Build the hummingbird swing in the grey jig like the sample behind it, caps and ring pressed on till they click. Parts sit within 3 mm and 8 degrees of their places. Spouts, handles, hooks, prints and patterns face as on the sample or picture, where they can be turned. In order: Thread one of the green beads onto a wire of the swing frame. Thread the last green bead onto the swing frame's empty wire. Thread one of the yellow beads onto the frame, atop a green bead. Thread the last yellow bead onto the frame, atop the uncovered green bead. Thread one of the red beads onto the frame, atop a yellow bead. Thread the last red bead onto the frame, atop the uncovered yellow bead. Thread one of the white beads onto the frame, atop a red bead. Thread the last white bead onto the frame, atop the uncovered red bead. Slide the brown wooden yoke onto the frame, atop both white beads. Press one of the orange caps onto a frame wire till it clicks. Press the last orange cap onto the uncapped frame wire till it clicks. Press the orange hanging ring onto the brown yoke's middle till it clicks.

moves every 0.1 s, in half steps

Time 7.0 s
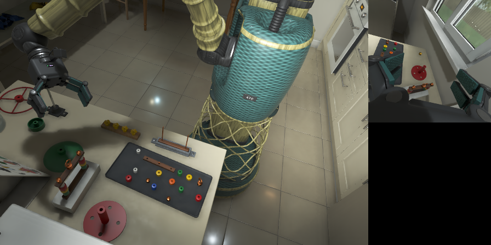C548 R438624371555541428433471432112e503540450

hold
B495500500
B482500500
R503496504 B466500500
B455500500
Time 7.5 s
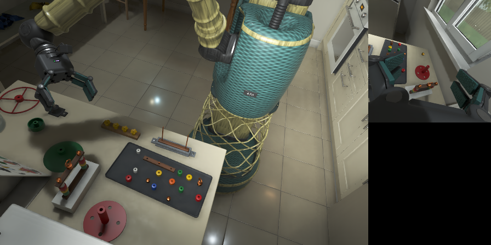C548 R441624380556541428433471432112e505540458

B451500500
B455500500
B465500500
B481500499
hold
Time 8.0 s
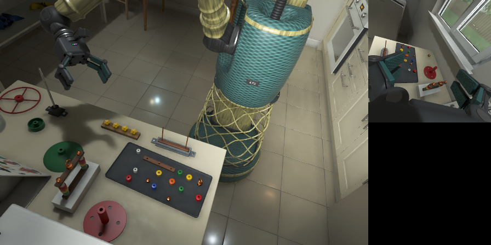C548 R447624398555541427432471432112e511539477

hold
hold
hold
hold
hold
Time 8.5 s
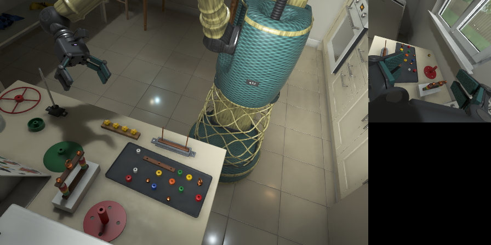C548 R446624397555541427432471432112e511540477

hold
hold
hold
R503502499
R505508494501502498500e496500503
R509518486503504499500e492500507
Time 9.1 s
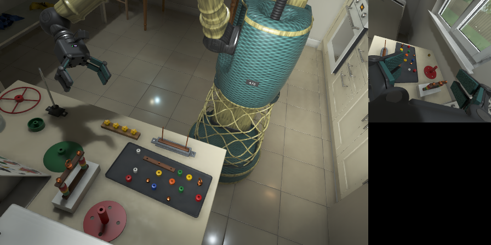C548 R447625397555541427432472432112e511540477

R512530479505506498500e488500512
R518542471506510496500e484502515
R526552464507512494500e480502519
R535556459509512495500e477502525
R545558457511512496500e477500527
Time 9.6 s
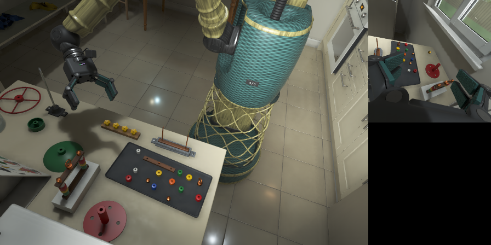C548 R453637388551543425425478437112e506540481

R552558454511514496500e475502530
R561554454511514496500e474502532
R567550456512514497500e473502534
R573542457512514497500e473502534
R576534460512512499500e474504532
